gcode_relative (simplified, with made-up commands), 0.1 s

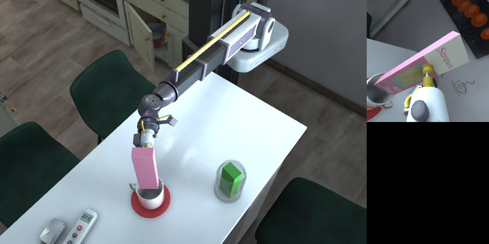R 405 -841 265, 77 -64 0, -22 -26 94, 0. Camera 868 -1072 1217, -43 35 -83, 63 77 0

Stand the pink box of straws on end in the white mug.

G91 G1 X1.4 Y0.2 Z-8.5
